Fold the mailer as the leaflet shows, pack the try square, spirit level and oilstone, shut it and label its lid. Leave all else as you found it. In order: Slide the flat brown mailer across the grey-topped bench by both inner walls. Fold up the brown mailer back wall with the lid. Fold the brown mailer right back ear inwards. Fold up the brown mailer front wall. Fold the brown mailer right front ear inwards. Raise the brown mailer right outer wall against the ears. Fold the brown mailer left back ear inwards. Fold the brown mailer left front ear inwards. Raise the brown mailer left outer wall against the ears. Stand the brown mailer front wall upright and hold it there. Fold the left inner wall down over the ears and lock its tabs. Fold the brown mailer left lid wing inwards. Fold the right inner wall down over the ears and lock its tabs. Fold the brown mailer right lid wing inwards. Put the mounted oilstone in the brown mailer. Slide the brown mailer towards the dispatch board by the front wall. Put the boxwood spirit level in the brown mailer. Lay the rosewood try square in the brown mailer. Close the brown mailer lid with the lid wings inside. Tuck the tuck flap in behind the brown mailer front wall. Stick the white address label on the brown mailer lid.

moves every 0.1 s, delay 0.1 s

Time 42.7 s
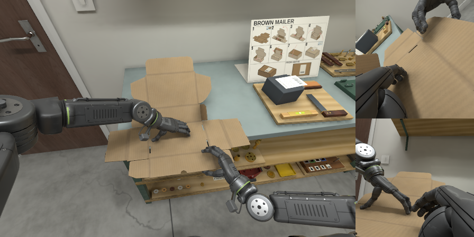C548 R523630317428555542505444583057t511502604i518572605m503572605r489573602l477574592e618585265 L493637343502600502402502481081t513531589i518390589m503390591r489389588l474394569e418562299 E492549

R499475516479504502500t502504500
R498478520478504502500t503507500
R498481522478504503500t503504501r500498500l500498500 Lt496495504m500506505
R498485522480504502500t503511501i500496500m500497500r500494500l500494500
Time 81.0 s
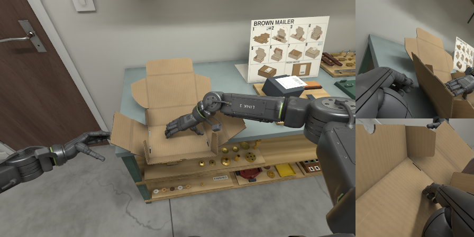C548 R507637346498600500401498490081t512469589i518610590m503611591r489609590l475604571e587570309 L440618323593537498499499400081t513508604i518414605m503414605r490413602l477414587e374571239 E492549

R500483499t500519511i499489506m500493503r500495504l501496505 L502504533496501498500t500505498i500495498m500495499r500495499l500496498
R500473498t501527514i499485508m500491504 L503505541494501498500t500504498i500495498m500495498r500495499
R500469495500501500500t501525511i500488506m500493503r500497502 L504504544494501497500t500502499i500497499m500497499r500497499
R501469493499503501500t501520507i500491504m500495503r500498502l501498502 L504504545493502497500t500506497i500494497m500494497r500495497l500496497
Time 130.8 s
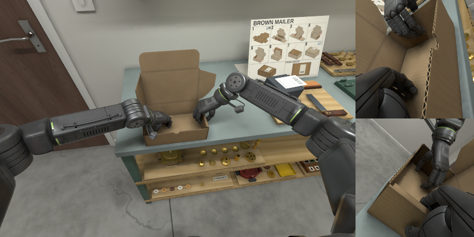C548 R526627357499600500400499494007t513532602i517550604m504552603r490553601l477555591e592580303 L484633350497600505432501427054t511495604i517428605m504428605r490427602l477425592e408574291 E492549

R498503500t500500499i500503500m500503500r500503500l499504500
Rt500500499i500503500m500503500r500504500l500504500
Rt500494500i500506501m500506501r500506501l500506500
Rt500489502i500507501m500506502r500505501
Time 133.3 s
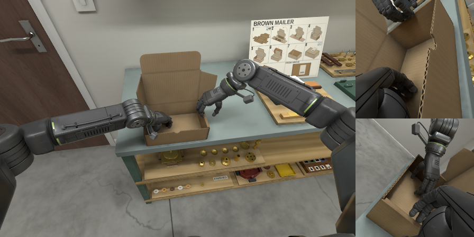C548 R530615357499600501400499492029t513518605i518561605m503559603r490561602l477563592e597573303 L485633350497600505432501427053t511493604i517427605m503428605r490427602l477425592e409574292 E492549

hold
Rm500506506
Rm500507506
hold
R503506500m500508506
R504494499m500509506
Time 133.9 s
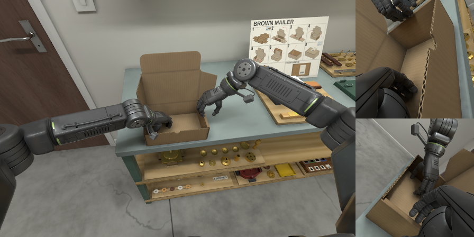C548 R530615357498600501400498492029t513518605i518561605m504559604r490561602l477563592e597573303 L485633350497600505432501427053t511493604i517427605m503428605r490427602l477425592e409574292 E492549

R507487499496502500500t500497500i500502501m500512505r500503500l500502500
R508484501492506503500
R510484503489510507500t500496500i500504500m500502497r500504500l500504500
R512488505487513509500t500496500i500503500m500497496r500503500
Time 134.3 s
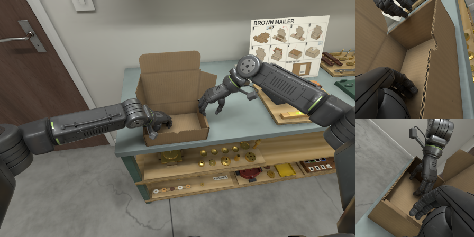C548 R532611356497600496400497496038t512516605i518563606m503570610r490564602l477565592e598571301 L485633350497600504432501427054t511495604i517428605m503428605r490427602l477425592e408574291 E492549

R514493506485514510500t500498500
R514494507485515511500t500496500i500504500m500501498r500504500l500504500
R513495506485515511500t500496500i500504500m500503499r500504500l500504500
R513494506485515511500t500494500i500505500m500505500r500505500l500504500
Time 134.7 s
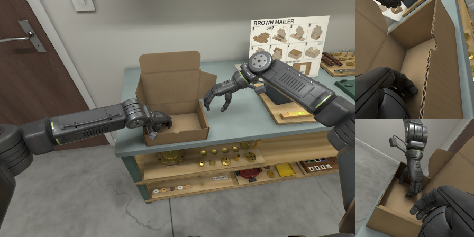C548 R536608357483597480402485514043t512512605i518567606m503568605r490568602l477570592e600572300 L485633350497600504432501427054t511495604i517428605m503428605r490427602l477425592e408574291 E492549

R513495506485514511500t500496500m500503500l500503500
R513495507485514511500t500495500i500505500m500505500r500505500l500504499
R513496507485515511500t500496500r500504500l500504499
R512496507484515511500t500494500i500506500m500505500r500506500l500505498
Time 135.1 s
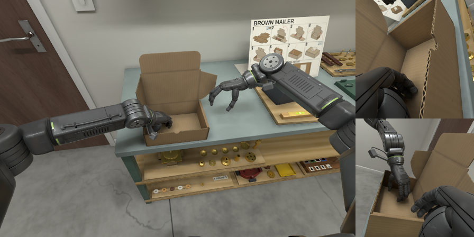C548 R540605359466589468409477534054t512506605i518573606m503573605r490573602l477575592e601574298 L485633350497600505432501427054t511495604i517428605m503428605r490427602l477425592e408574291 E492549

R510496507484515511500m500504500e504502495
R509497507485514511500t500495500i500505500m500505500r500505500l500503499
R508497508485514511500t500495500i500505500m500505500r500505500l499505498
R508498508485514511500l499505498
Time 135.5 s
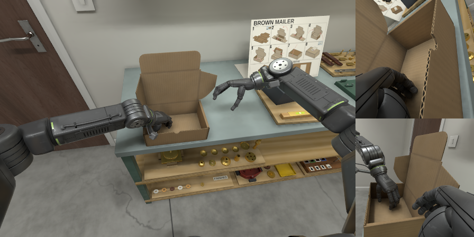C548 R544603362447575460421474556068t512499605i518580606m503579605r490580602l477579590e602575297 L485633350497600504432501427054t511495604i517428605m504428605r490427602l477425592e408574291 E492549

R506498509485515511500
R505498510485515511500
R504498511485515511500
R503499511485515511500
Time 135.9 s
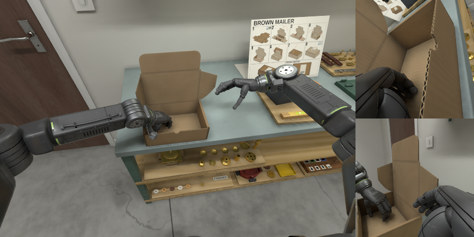C548 R545602365431559458436476573072t512497605i518582606m503581605r490582602l477582589e602577295 L485633350497600505432501427054t511495604i517428605m504428605r490427602l477425592e408574291 E492549

R501500512485515511500
R500500512485514511500
R498501513485514511500e496514497
R498501512484514511500e496518494
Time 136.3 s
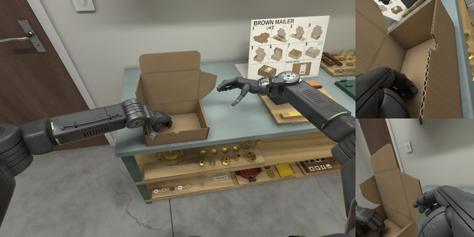C548 R546601368419544461450482585072t512497605i518582606m503581605r490582602l477582589e602580294 L485633350497600505432501427054t511495604i517428605m503428605r490427602l477425592e408574291 E492549

R497501512484515511500e496521492
R496501510485515511500e497521490
R491501510486514510500e496519491
R482501509488512508500
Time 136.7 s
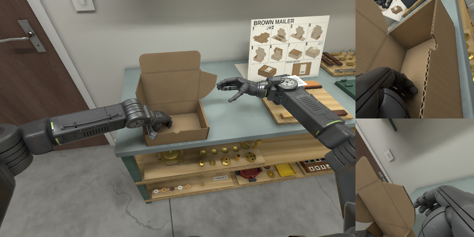C548 R545601373408526470467493594072t512497605i518582606m503581605r490582602l477582589e601587291 L485633350497600504432501427054t511495604i517428605m503428605r490427602l477425592e408574291 E492549

R473500507491508506500
R468500504
R472500501
R481500500
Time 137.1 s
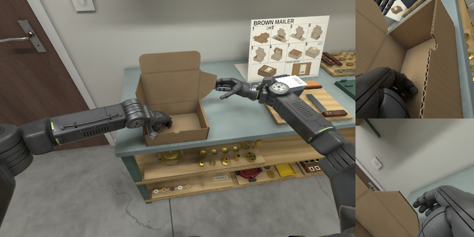C548 R536601375405518476476500597072t512497605i518582606m503581605r490582602l477582589e599590291 L485633350497600504432501427054t511495604i517428605m503428605r490427602l477425592e408574291 E492549

hold
hold
hold
hold
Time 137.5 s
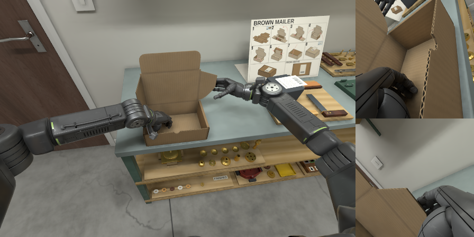C548 R533601375404518476476500597072t512497605i518582606m503581605r490582602l477582589e598590291 L485633350497600505432501427054t511495604i517428605m503428605r490427602l477425592e408574291 E492549

hold
hold
R499501500
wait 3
R501501488
R502501476
R503504467
R501506464
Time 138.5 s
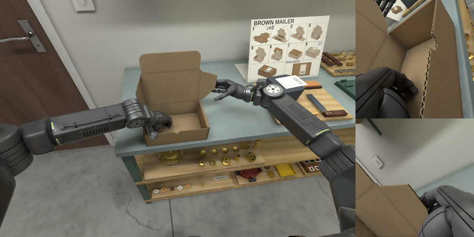C548 R534601370404518476476500597072t512497605i518582606m503582605r490582602l477582589e603591286 L485633350497600504432501427054t511495604i517428605m504428605r490427602l477425592e408574291 E492549

R495508465i499499500e519499475
R487507468500498500500
R478500479500492500500i499498500r500498500
R471493491500486500500m500496500
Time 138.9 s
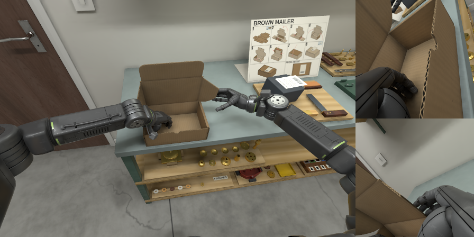C548 R531604358405518475475500597074t512497605i518583605m503584605r490582602l477582589e608590279 L484633350497600505432501427054t511495604i517428605m503428605r490427602l477425592e408574291 E492549

R467487505500483500500i500496500
R466488514500483500500
R469492521500485500500i501496501m500500501
R475497522500488500500
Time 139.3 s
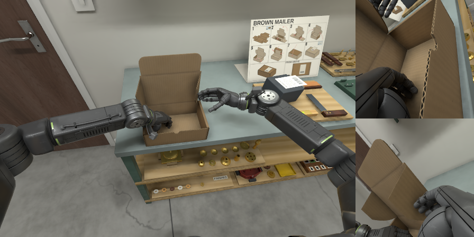C548 R522600360410517459459500591070t512497605i517579605m504580605r490582602l477582589e598591290 L484633350497600505432501427054t511495604i517428605m504428605r490427602l477425592e408574291 E492549

R491500507500496500500i501501500m500502500
R509502490500505500500i500502500
R528503481500512499500m500504499e537496466
R538504485500516499500e540493462
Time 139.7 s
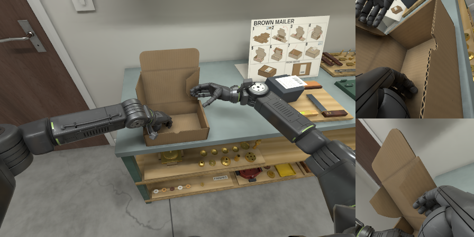C549 R521600361411517457456500590071t512497605i518581605m504580605r490581602l477582589e600592289 L485633350497600504432501427054t511495604i517428605m503428605r490427602l477425592e409574291 E492549

R538503497500516500500e529492471
R532503508500513500500m500499500
R520501510500508500500
R509501507500504500500
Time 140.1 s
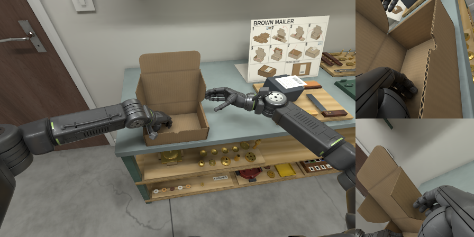C548 R534601361405518474473500596072t512497605i517581606m504582605r490581602l477582589e607590281 L485633350497600505432501427054t511495604i517428605m504428605r490427602l477425592e408574291 E492549

hold
hold
R499500500
hold
R505496497 L496506499
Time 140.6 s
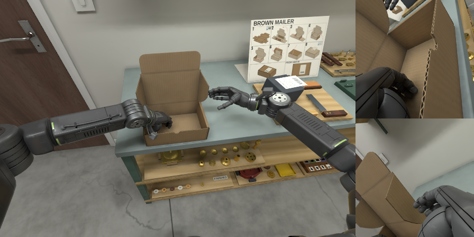C548 R535601362405518475474500597072t512497605i517581606m504581605r490581602l477582589e607590281 L485633350497600504432501427054t511495604i517428605m503428605r490427602l477425592e408574291 E492549

R517490493e509498489 L495496500
R532485488500501499500t501501500m500499500r500499500l500499500 L495483498
R545482485500502496500t501510501i500495500m500496500 L497468495
R555484483500504492500t500502500i500499500m500499500e525477473 L498454487t500501500i500499500e488476499
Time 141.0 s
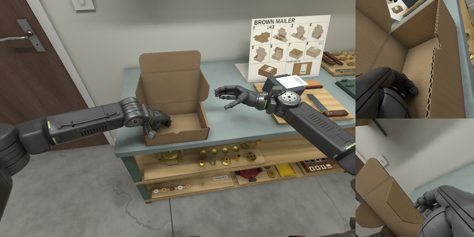C549 R544597358405519476476501597068t513500605i517580606m504580605r490581602l477579590e613586274 L484629348497600504432501427052t512493605i518429605m504428605r490427602l477425592e407572289 E492549

R560490484500506487500t500511501i500494501m500496501e526470473 L497447479i500499500
R562496487500507483500t500496499i500501500m500501500e524465474 L490446474
R563500489500508481500e523457476 L480449473
R563501490500509480500i500503499e520452478 L466456476
